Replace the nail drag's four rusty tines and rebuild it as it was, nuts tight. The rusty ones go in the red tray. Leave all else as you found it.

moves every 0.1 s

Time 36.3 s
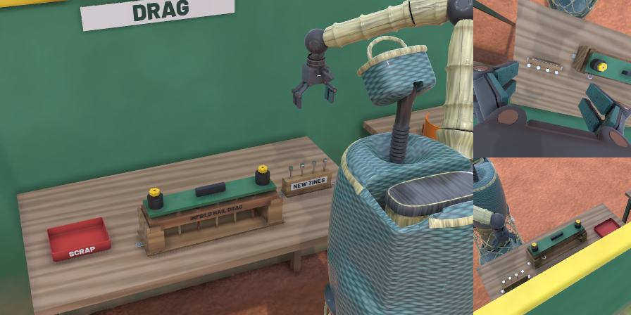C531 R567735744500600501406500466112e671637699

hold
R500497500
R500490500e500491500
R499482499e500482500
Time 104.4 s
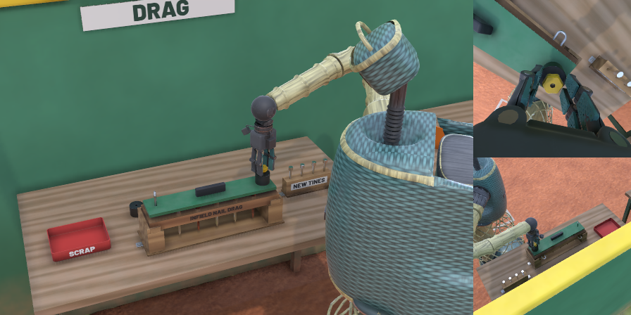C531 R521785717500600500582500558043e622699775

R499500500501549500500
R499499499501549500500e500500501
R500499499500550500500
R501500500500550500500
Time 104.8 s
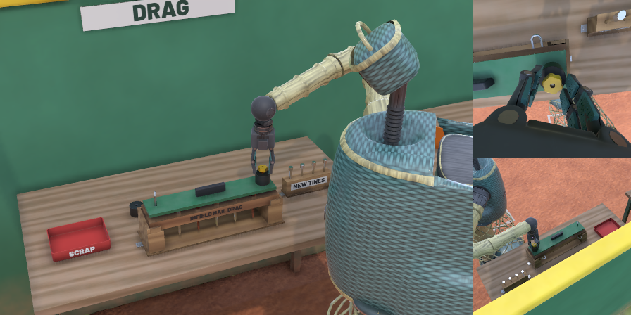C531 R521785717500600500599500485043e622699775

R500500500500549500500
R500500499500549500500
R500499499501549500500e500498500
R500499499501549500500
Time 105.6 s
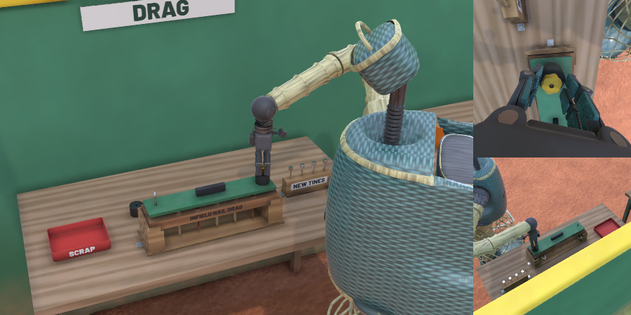C531 R521786717499600500491500400043e622697775

R500499500500549500500e499498499
R500500499500549499500
R500500499500549500500e500499500
R500499500500549500500
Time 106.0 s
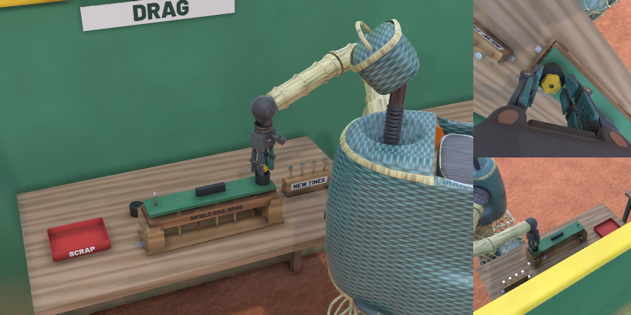C531 R521785717500600500425500434043e622696774

R501499500500549500500e500500499
R500500499501550500500
R499500499500549500500e499497499
R499499499500549500500e500500500
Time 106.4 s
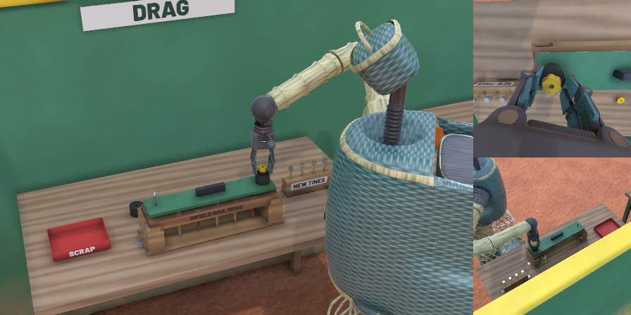C531 R521785717500600500400500503043e621695774

R500499500500550500500
R500500500500543500500e500499500
R500500499500524500500
hold
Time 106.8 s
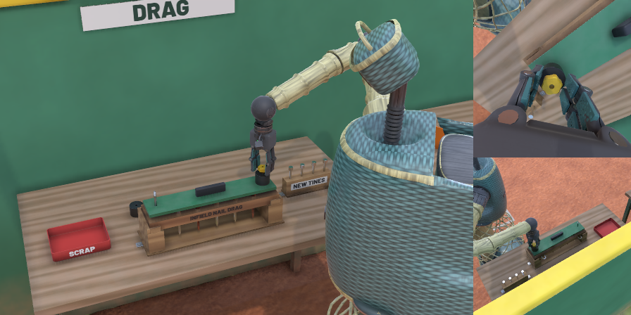C531 R521786717500600500414500551043e621695774

hold
R500499500500500500460
R500499499500500500460
R500500499500499500460
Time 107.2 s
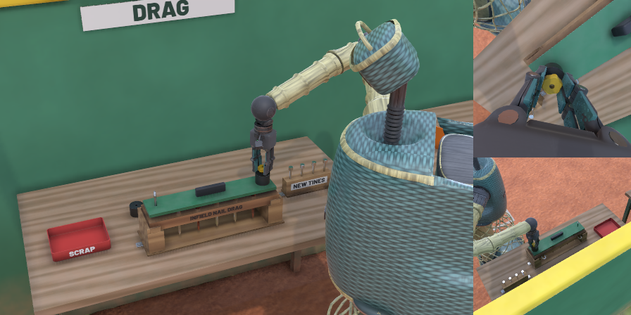C531 R521785717500600500414500551031e622695774

R500500499500499500490
R500500499500500500490
R500500499500500500490
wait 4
R500500499500479500500
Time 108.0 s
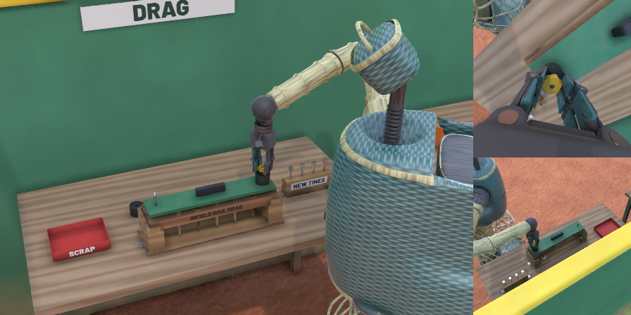C531 R521785717500600500412500547031e622695774

R500500499500458500500e499502500
R500500499500452500500
R500500499500451500500e500503501
R500500499500450500500
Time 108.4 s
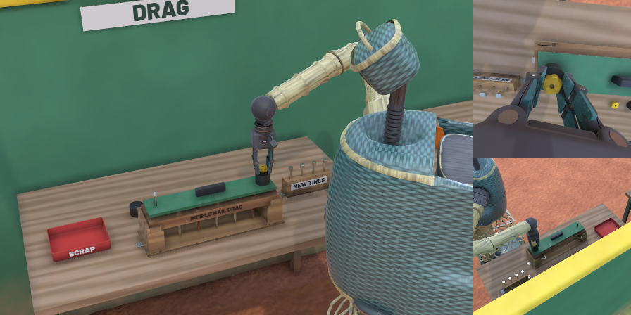C531 R521785717500600500403500475031e621695774

R500500499500451500500
R500500499500451500500e501504501
R499500499500451500500
R499500499499451500500
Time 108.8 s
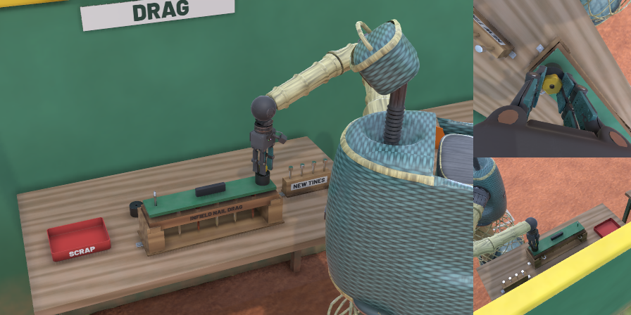C531 R521785717500600500447500416031e621696774

R499500499499451500500e502504501
R499500499499451500500
R499500499499451500500
R499500499499451500500e503504502
